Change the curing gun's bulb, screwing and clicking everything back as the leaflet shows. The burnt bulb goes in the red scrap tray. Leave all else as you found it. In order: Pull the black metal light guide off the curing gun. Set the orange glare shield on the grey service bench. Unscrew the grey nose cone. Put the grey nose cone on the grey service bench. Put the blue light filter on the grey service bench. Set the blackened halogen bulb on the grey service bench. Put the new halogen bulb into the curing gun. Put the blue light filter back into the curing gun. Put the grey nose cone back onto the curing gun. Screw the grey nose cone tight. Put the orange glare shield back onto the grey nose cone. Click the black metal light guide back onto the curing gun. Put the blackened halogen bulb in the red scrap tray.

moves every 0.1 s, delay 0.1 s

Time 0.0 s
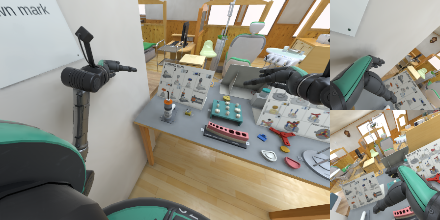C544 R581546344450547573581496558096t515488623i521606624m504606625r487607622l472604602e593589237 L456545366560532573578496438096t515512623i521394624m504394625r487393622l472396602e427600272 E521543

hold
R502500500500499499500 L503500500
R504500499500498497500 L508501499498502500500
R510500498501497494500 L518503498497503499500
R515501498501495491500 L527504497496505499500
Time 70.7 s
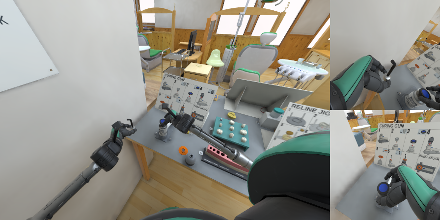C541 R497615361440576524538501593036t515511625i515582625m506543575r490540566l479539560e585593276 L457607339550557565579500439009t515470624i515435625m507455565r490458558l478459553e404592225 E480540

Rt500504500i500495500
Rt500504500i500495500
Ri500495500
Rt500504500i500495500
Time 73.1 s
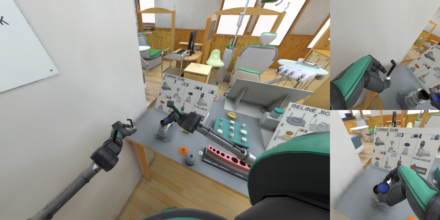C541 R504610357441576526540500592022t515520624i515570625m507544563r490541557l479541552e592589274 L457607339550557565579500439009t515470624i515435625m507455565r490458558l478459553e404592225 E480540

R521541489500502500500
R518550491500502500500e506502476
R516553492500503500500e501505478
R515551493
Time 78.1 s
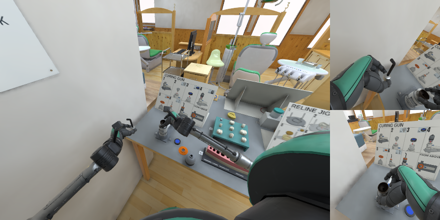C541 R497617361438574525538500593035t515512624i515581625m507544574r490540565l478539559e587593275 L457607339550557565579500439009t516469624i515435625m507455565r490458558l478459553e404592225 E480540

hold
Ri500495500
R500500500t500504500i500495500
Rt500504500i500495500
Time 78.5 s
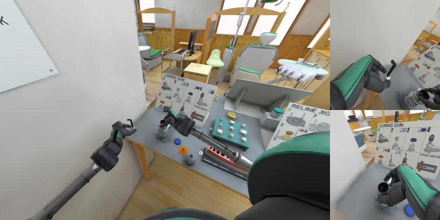C541 R497617361438574525538500593027t515517625i515575625m507544574r490540565l478539559e587593275 L457607339550557565579500439009t514469625i515435625m507455565r490458558l478459553e404592225 E480540

Rt500504500i500495500
Rt500504500i500495500
Rt500505500i500495500
Rt500505500i500495500
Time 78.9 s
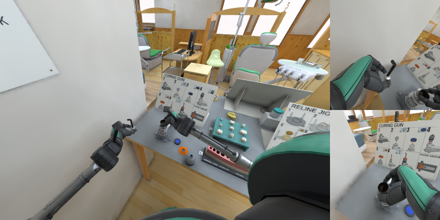C541 R497617361438574525538500593021t515521625i515570626m507544574r490540565l478539559e587593275 L457607339550557565579500439009t514469625i515435625m507455565r490458558l478459553e404592225 E480540

Rt500501500i500499500
Rt500504499i500495499m500500499
Rt501509498i501491498m500500497r500501498l501500498
Rt501512497i502488497r500500497 Lt501493498
Rm500500497l501501497
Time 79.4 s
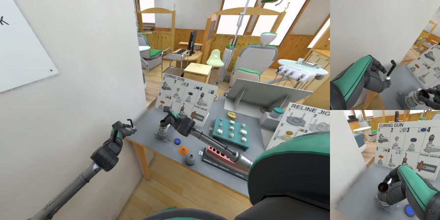C541 R497617361438574525538500593018t515523625i515568626m507544573r490540565l479539559e587593275 L457607339550557565579500439009t514469625i515435625m507455565r490458558l478459553e404592225 E480540

Rt500512498i501487497m500500497r500500497
Rm500500497r500500497l500500498
Ri501488497m500500497l500500498
Rt501513497m500500497r499500497l500500498
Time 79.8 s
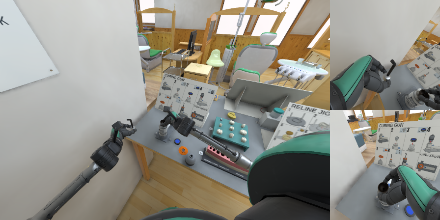C541 R497617361438574526538500593018t515523625i515567625m507544569r491540561l479540556e587593275 L457607339550557565579500439009t515469624i515435625m507455565r490458558l478459553e404592225 E480540

hold
R500499500m500500497r500501497l500501498
R500498500
R500495500m500500497r500501498l500501498
R500492499
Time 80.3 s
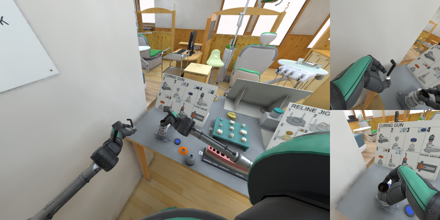C541 R497617361438574525538500593017t515523624i515567626m507544565r490541557l479541553e587593275 L457607339550557565579500439009t515469624i515435625m507455565r490458558l478459553e404592225 E480540

R500488498500501500500
R501483496m500501499r500501499l500501499
R503482490500501500500
R505485482500502500500
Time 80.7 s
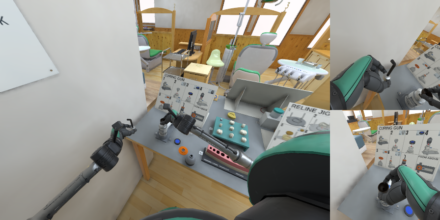C541 R498611360438574526539500592018t515523624i515567626m507544563r490541556l478542551e588592275 L457607339550557565579500439009t515469624i515435625m507455565r490458558l478459553e404592225 E480540

R506496475r499502500e511498488
R507509471500502500500e513498481
R508524472500502500500e512500475
R507535475500502500500e509502472
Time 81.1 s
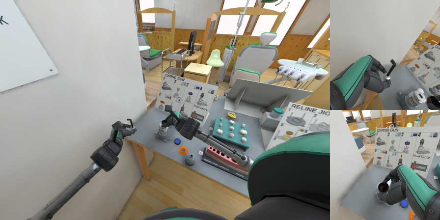C541 R501611350439574528541500591018t515523624i515567626m507545563r490543556l478542551e592591268 L457607339550557565579500439009t515469624i515435625m507455565r490458558l478459553e404592225 E480540

R506544478500502500500e505504472
R505548480500502500500e501505473
R504547483500502500500e498505476
R504542487500502500500e495506481
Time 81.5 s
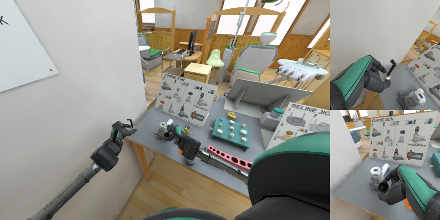C541 R503630341440575530544499590018t515523624i515567626m507545563r490543556l478542551e593593257 L457607339550557565579500439009t515469624i515435625m507455565r490458558l478459553e404592225 E480540

R503534492e494505486
R501526495500501500500e494505491
R500515499500501500500
R501509500
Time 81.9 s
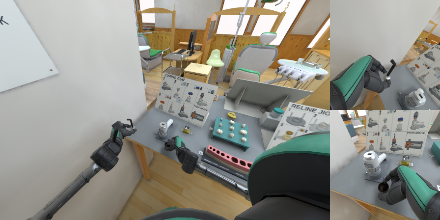C541 R504643338441574531545499589018t515523624i515567626m507545563r489543556l478542551e591595253 L457607339550557565579500439009t515469624i515435625m507455565r490458558l478459553e404592225 E480540

Rt501506499i501494499
Rt499500500i500499500
R500500500t500499500i500501500
Rt500499500i500502500
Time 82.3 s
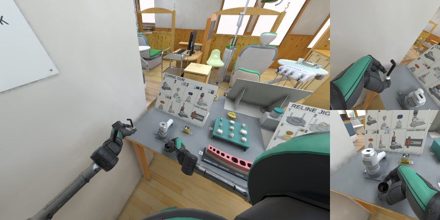C541 R504644338441574531546500589019t515522625i515568626m507545563r489543556l478542551e591595253 L457607339550557565579500439009t515469624i515435625m507455565r490458558l478459553e404592225 E480540

Rt500498500i500502500
R500500500t500497500i500503500
Rt500496500i500505500m500499504r500498503l501498502
Rt500498500m500498507r500499503l500499503
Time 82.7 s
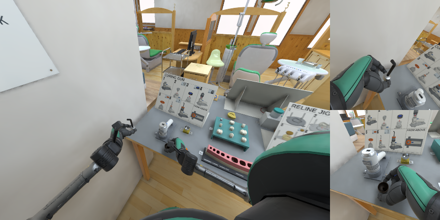C541 R504644338441574531546500589023t515520625i515571626m507545563r490543556l478542551e591595253 L457607339550557565579500439009t515469624i515435625m507455565r490458558l478459553e404592225 E480540

Rt500500499m500499509r500498506l501498506
Rt500501500l500499503
Rm499501504
Rm499500503r500500502l500500502
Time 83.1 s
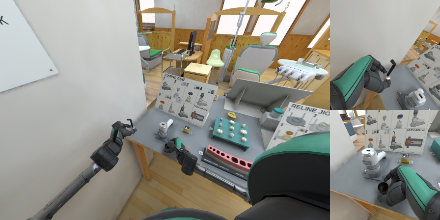C541 R504644338441574531546500589025t515519624i515575626m507543572r490541562l478540556e591595253 L457607339550557565579500439009t515469624i515435625m507455565r490458558l478459553e404592225 E480540

Rr500500502
Rm500500501
Rr500500502l501500502
R500498500t500497500i500502500
R500496500
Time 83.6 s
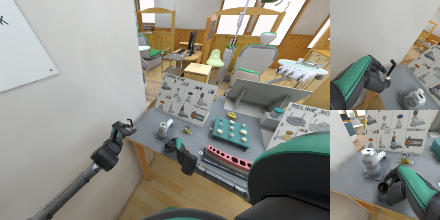C541 R504644338441574531546500589026t515519625i515575626m506543574r490541565l479540559e591595253 L457607339550557565579500439009t515469624i515435625m507455565r490458558l478459553e404592225 E480540

R501492500t500495500i500504500r500499501l500499501
R503487501500500501500t500495500i500505500
R508483506
R515482511500500501500
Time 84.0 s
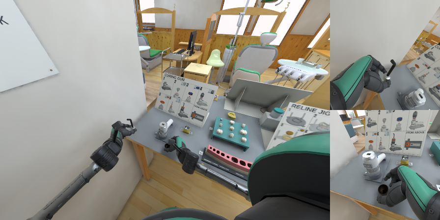C541 R506639339440574531546500589034t515513625i515580626m506543574r490540566l478539560e593594254 L457607339550557565579500439009t515469624i515435625m507455565r490458558l478459553e404592225 E480540

R524486517e520483511
R532491523501500501500e523479513
R537493528
R540495530500500502500
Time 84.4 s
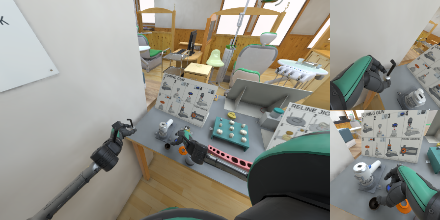C541 R518634348439573532546500589035t515513625i515581626m506543574r490540566l478539560e602586258 L457607339550557565579500439009t515469624i515435625m507455565r490458558l478459553e404592225 E480540

R541496530
R541497530501500501500e518474513
R538496529501500501500
R534497526
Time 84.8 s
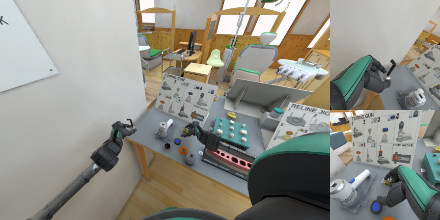C541 R534633360438571532546500589035t515513625i515581626m506543574r490540566l478539560e609576263 L457607339550557565579500439009t515469624i515435625m507455565r490458558l478459553e404592225 E480540

R527498519500500501500
R519498513
R510498507
R504499503
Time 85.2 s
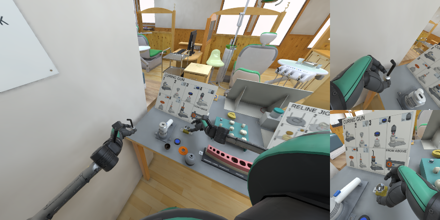C541 R543632366437571532546501589035t515513625i515581626m506543574r490540566l478539560e612571266 L457607339550557565579500439009t515469624i515435625m507455565r490458558l478459553e404592225 E480540

hold
R500500500
hold
R499502501
R498505503
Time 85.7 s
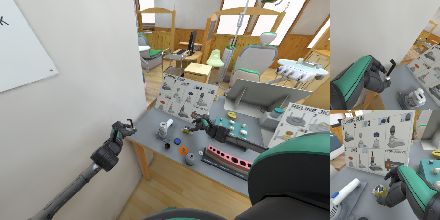C541 R543633367437571532546500589035t515513625i515581626m506543574r490540566l478539560e612571266 L457607339550557565579500439009t515469624i515435625m507455565r490458558l478459553e404592225 E480540

R497509506
R494514509
R492517509
R491516507
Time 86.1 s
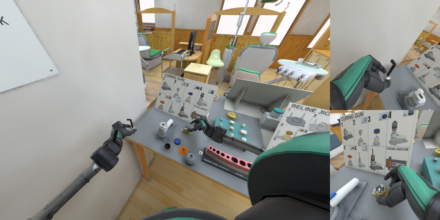C541 R541638370437571532546501589035t515513625i515581626m506543574r490540566l478539560e608576268 L457607339550557565579500439009t515469624i515435625m507455565r490458558l478459553e404592225 E480540

R493512504
R495508502
R498504501
hold
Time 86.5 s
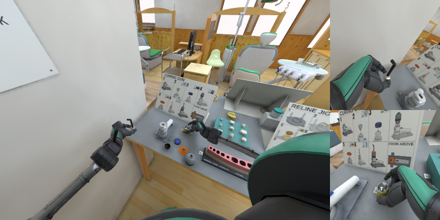C541 R538642371437571532546501589035t515513625i515581626m506543574r490540566l478539560e604580268 L457607339550557565579500439009t515469624i515435625m507455565r490458558l478459553e404592225 E480540

hold
Rt500504500i500498500
Rt500506500i500495500
Rt500506500
Rt500505500i500495500
Rt500504500i500494500
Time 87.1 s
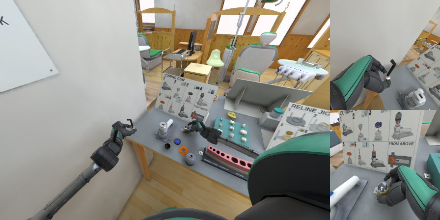C541 R538642371437571532546501589027t515518625i515577626m506543574r490540566l478539560e604580268 L457607339550557565579500439009t515469624i515435625m507455565r490458558l478459553e404592225 E480540

Rt500504500i500494500
Rt500504500i500494500
Rt500504500i500493500
Rt500505500i500493500
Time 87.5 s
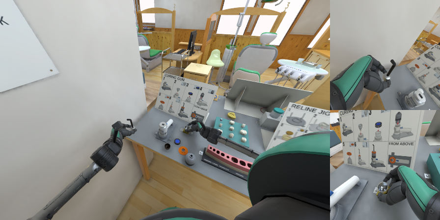C541 R538642371437571532546501589020t515522625i516571626m506543574r490540566l478539560e604580268 L457607339550557565579500439009t515469624i515435625m507455565r490458558l478459553e404592225 E480540

Rt500502499i500496499
Rt500507499i500493498m500500499r500500499l501501499
Rt500511497i501489496m500500497r500500497l501500497
Rt501513497i501489497
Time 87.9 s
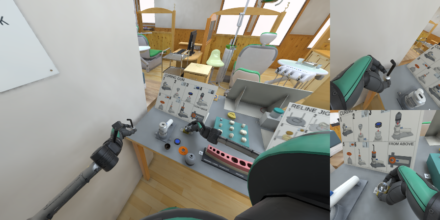C541 R538642371437571532546501589019t515522625i515568626m506544574r490540566l479539559e604580268 L457607339550557565579500439009t515469624i515435625m507455565r490458558l478459553e404592225 E480540

Rt501514497i502488497m500500497r500500497l501500497
Rm500500497r500500497l501501497
Rm500500497
Rm500500497r500500497l500500498
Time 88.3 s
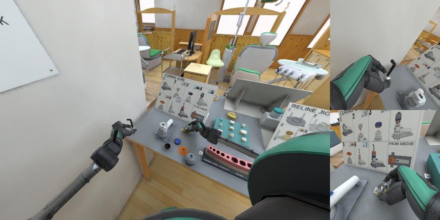C541 R538642371437571532546501589018t515523624i516568625m506544570r490540562l479540556e604580268 L457607339550557565579500439009t515469624i515435625m507455565r490458558l478459553e404592225 E480540

Rm500500497r500501497l500500498
R500499500
R500497500m500500497r500501497l500501498
R500493500
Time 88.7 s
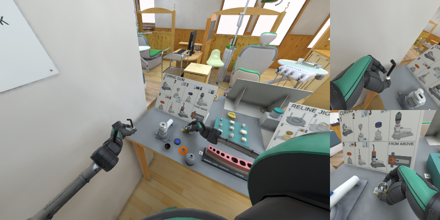C541 R538642371437571532546501589018t515523624i516568625m506544566r490541558l479540553e604580268 L457607339550557565579500439009t515469624i515435625m507455565r490458558l478459553e404592225 E480540

R499490500e505493503
R496484499m500501498r500501499l500501499e506491504
R491478497e507490504
R483471495e505492505
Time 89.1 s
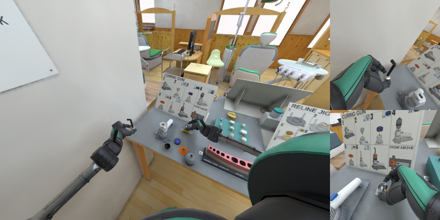C541 R537635371437571532546500589018t515523624i516568625m506545563r490542557l478541552e607577270 L457607339550557565579500439009t515469624i515435625m507455565r490458558l478459553e404592225 E480540

R474467493r500501499l500501499e501495507
R465464491e496501508
R459464489e490507510
R457466489e485513511
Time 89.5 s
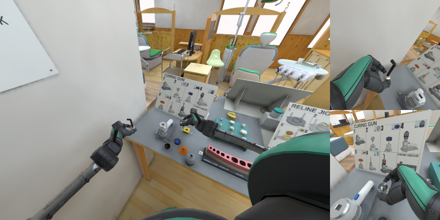C541 R524621367437571532546500589018t515523624i516568625m506545563r490542556l478542551e605577273 L457607339550557565579500439009t515469624i515435625m507455565r490458558l478459553e404592225 E480540

R456469489e480517513
R457476489500500500500e475520512
R459485490e472521511
R465494492
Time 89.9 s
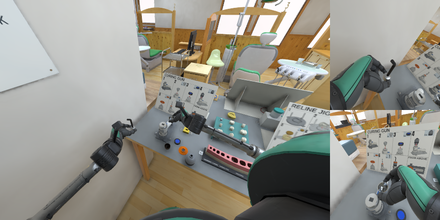C541 R508612363437571532546500589018t515523624i516568625m506545563r490542556l478542551e599583276 L457607339550557565579500439009t515469624i515435625m507455565r490458558l478459553e404592225 E480540

R473502493
R483506495
R492507498
R497504499
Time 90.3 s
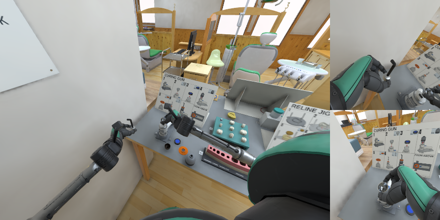C541 R498613361437571532546500589018t515523624i516568625m506545563r490542556l478542551e589590278 L457607339550557565579500439009t515469624i515435625m507455565r490458558l478459553e404592225 E480540

hold
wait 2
R500501500
R501502499
R501503498
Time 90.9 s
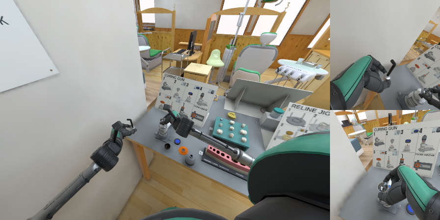C541 R497613361437571532546500589018t515523624i516568625m506545563r490542556l478542551e589590278 L457607339550557565579500439009t515469624i515435625m507455565r490458558l478459553e404592225 E480540

R501503499
R500503500
R500503500
R500503500
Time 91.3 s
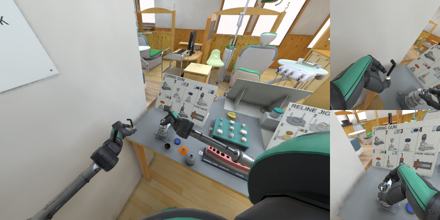C541 R498615360437571532546500589018t515523624i516568625m506545563r490542556l478542551e589590277 L457607339550557565579500439009t515469624i515435625m507455565r490458558l478459553e404592225 E480540

R500503500
R500502500
R500502500
R500502500
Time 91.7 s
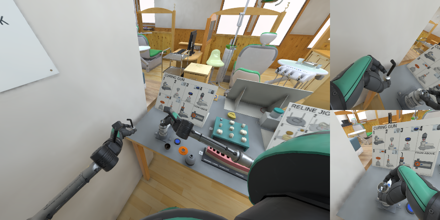C541 R498616360437571532546500589018t515523624i516568625m506545563r490542556l478542551e589590277 L457607339550557565579500439009t515469624i515435625m507455565r490458558l478459553e404592225 E480540

R500503500
hold
hold
hold
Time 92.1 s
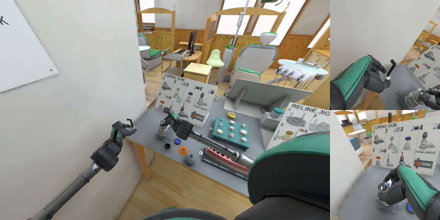C541 R498617360437571532546500589018t515523624i516568625m506545563r490542556l478542551e589591277 L457607339550557565579500439009t515469624i515435625m507455565r490458558l478459553e404592225 E480540

Rt500507499i500494499
Rt500499500i500499500
Ri500501500
Rt500498500i500501500
Rt500498500i500502500
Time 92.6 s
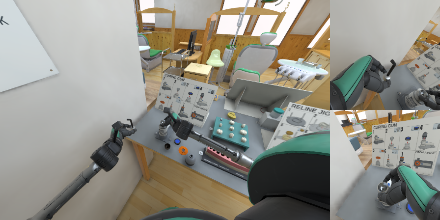C541 R498617360437571532546500589021t515521624i515570626m506545563r490542556l478542551e589591277 L457607339550557565579500439009t515469624i515435625m507455565r490458558l478459553e404592225 E480540

Rt500497500i500503500
Rt500497500i500504500
Rt500498500m500499504r500498502l500499501
Ri500502500m500500506r500498506l501497503
Rm500500506r500500505l501498506
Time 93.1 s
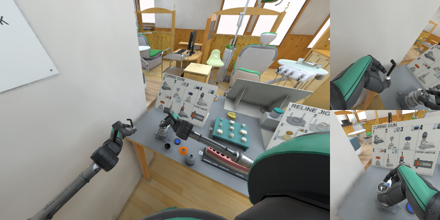C541 R498617360437571532546500589026t515518624i515574626m506544564r490542556l478542551e589591277 L457607339550557565579500439009t515469624i515435625m507455565r490458558l478459553e404592225 E480540

Rm500500506r500499504l501499504
Rt500501500m500499505r500500502l500500502
Rm500499504r500500502l500500502
Rr500500502
